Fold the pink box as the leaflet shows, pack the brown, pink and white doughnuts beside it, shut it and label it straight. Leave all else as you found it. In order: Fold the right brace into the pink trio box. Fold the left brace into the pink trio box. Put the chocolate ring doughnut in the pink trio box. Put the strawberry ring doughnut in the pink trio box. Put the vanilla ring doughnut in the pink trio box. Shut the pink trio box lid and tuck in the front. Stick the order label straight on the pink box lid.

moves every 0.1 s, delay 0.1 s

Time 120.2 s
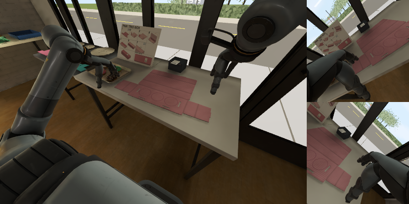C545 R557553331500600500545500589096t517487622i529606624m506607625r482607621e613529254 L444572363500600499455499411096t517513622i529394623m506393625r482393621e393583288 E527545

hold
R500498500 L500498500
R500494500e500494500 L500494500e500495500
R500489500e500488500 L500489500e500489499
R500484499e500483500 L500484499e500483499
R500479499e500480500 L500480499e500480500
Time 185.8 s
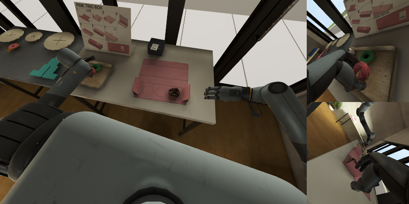C564 R582629320475589539404471505042t516518623i526576625m506576624r485576621e619583216 L397633369499600499555500417051t517489623i527420625m506422624r485426621e389588261 E519564

L551496489499507499500e503504501
L551496489499507500500e504505504
L551496489499507500500m500501500e504506507
L551496490499507499500e505506510
L550496490499507499500e506506512
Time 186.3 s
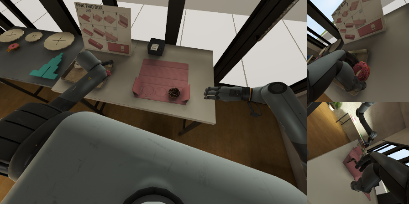C564 R582630320475589539404471505042t516518623i526576625m506576624r485576621e618582216 L425631363499600498544498410051t517488623i527420625m506422624r485427621e391591263 E519564

L550496490499507500500
L550497489499507500500
L550497489499507499500
L551497489499507499500
L550497490500507500500
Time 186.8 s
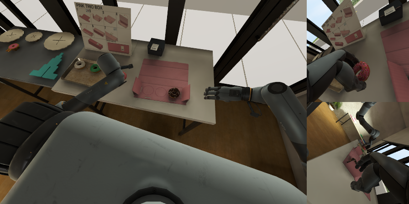C564 R582630320475589539404471505042t516518623i526576625m506576624r485576621e618583216 L452629357499600497532497405051t517488623i527420625m506422624r485427621e396595271 E519564

L551498490500508500500e518510523
L551500489501508499500e519510522
L551501489502508499500e521511520
L549503489502507499500e524512517
L549506490501507498500e527512516
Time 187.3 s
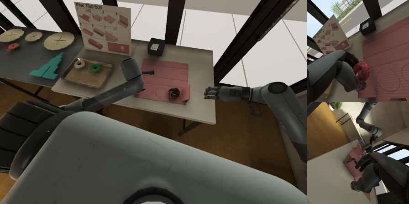C564 R582629320475589539404471505042t516518623i526576625m506576624r485576621e619582216 L480629352499600499518500402051t517488623i527420625m506422624r485427621e406601282 E519564

L549510490500507499500e528512515
L549512490500507499500e530511514
L548513490500507499500e530509512
L544514490500507499500
L535517492500506500500
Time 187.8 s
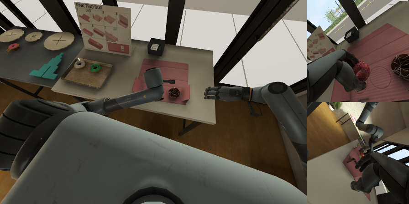C564 R582630320475589539404471505042t516518623i526576625m506576624r485576621e618582216 L506635346500600500505500400051t517488623i527420625m506422624r485427621e422607291 E519564

L525522494500504500500
L513526498
L504527499
L499518500t500503501i500496501m500495501r499494501
L499507500t500511501i501487501m500486501r499483501
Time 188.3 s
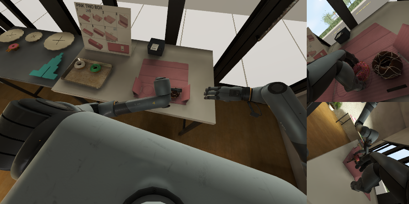C564 R582630320475589539404471505042t516518623i526576625m506576624r485576621e618582216 L515647344499600500500500400051t517488623i527420625m506422624r485427621e430610291 E519564

L500501500t500516500i502483500m500480500r498477500
Lt500513499i501486499r498481499
hold
Lt500503500
L499496500t500502500i500498500m500498500r500498500
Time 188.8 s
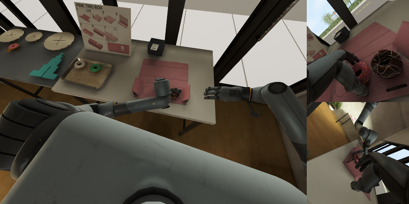C564 R582630320475589539404471505042t516518623i526576625m506576624r485576621e618583216 L515648344500600500500500400087t517505623i528401625m506402625r483401621e429610290 E519564

L498479500i500499500e499497507
L495463501e499495510
L483463506500498500500e492494506
L470474511500497500500
L460483515500496500500
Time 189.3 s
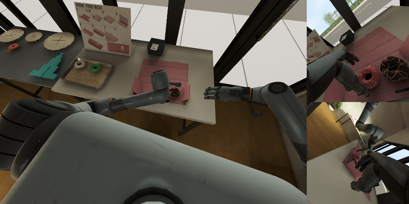C564 R582629320475589539404471505042t516518623i526576625m506576624r485576621e618582216 L510634346500600500502500400090t517507623i528400625m506400625r483400621e427608293 E519564

L454489517500496500500
L452492517500496500500e468487490
L451493518500495501500e468485489
L451494518500495501500e471486487
L452496518500496500500e473486486
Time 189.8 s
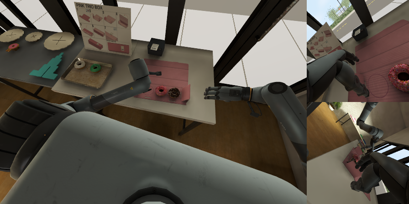C564 R582630320475589539404471505042t516518623i526576625m506576624r485576621e619583216 L485629355500600500510500401090t517507623i528400625m506400625r483400621e412603288 E519564

L451498518500496500500e475486485
L451499518500495500500e478486485
L451500518500495500500e480486485
L451501518501495501500e482487486
L451502518501495501500e485488487
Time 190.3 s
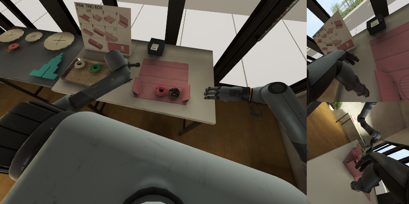C564 R582629320475589539404471505042t516518623i526576625m506576624r485576621e619583216 L459629365501600499518499402090t517507623i528400625m506400625r483400621e399595280 E519564

L452503518500495500500
L452503518500496500500
L451503518500496500500
L451503518500495501500
L451503518501495501500e492490497
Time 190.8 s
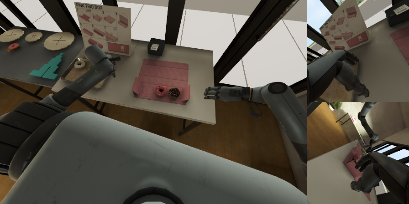C564 R582630320475589539404471505042t516518623i526576625m506576624r485576621e619583216 L432630375501600499526499404090t517507623i528400625m506400625r483400621e392590274 E519564

L451503518501495500500
L450503518500495500500
L451503518500495500500
L452502518501495501500
L452503518501496501500
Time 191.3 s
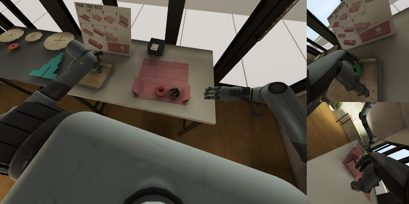C564 R582629320475589539404471505042t516518623i526576625m506576624r485576621e619582216 L406632385501600499535499406090t517507623i528400625m506400625r483400621e389585274 E519564

L452503518500496500500
L451503518500495500500e500492514
L451502518501495500500e501492517
L451502518501495501500e503493519
L451503518500495501500
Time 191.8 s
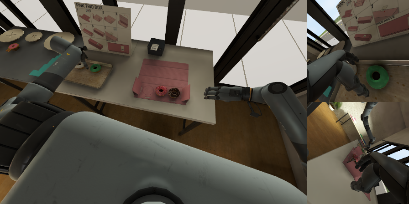C564 R582630320475589539404471505042t516518623i526576625m506576624r485576621e619583216 L380634395501600500543499410090t517507623i528400625m506400625r483400621e390582281 E519564

L451504518500495501500
L455503517501496500500
L473502510501497500500
L491500503500499501500
hold
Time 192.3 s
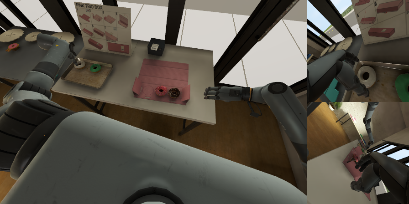C564 R582630320475589539404471505042t516518623i526576625m506576624r485576621e619582216 L359636402501600500549500413090t517507623i528400625m506400625r483400621e394579294 E519564

hold
hold
hold
L500501501
hold
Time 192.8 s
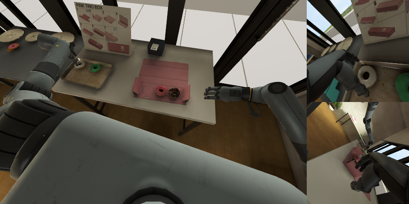C564 R582630320475589539404471505042t516518623i526576625m506576624r485576621e619582216 L359636402500600500549500413090t517507623i528400625m506400625r483400621e394579294 E519564

hold
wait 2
Lt500502500i500498500m500499500r501507500
Lt500504499i500496499m500496500r503532494
Lt500505499i501495499m500494500r504552473
L500500500t500504499i500496499m500494500r503548450
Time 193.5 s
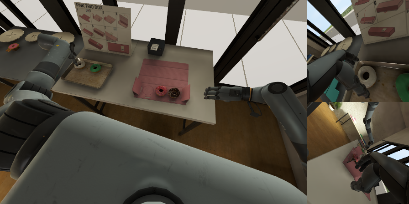C564 R582630320475589539404471505042t516518623i526576625m506576624r485576621e619582216 L359636403500600500549500413095t516509623i529397625m506398625r485422619e394579294 E519564

hold
Lr500507476
hold
Lr500500495
L500506500500498500500t500496502i500505501m500505500
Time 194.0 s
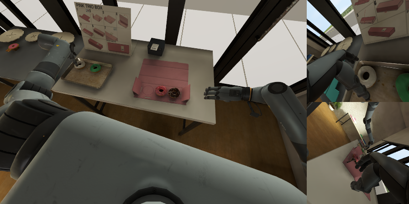C564 R582630320475589539404471505042t516518623i526576625m506576624r485576621e619582216 L359636403500600500549500413096t516512622i529395624m506393625r487460570e394579295 E519564

L500518500500495500500
L500524500500495500500t500496501
L500523500
L499519500t500496501i500498499m500502500r500500498
L500517500t500498501i501494499m500500499r500500499
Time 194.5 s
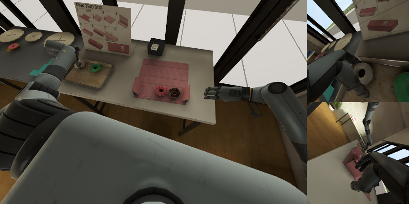C564 R582630320475589539404471505042t516518623i526576625m506576624r485576621e619582216 L359645403500600500553500415090t517508623i528404627m506398625r487460567e398582296 E519564

L500514499t500495501i501495499m500501500r500500499
Lt500501500i500499499r500500501
Li500499499
Lt500503499i500499499
Lt500498499i500502499m500506500
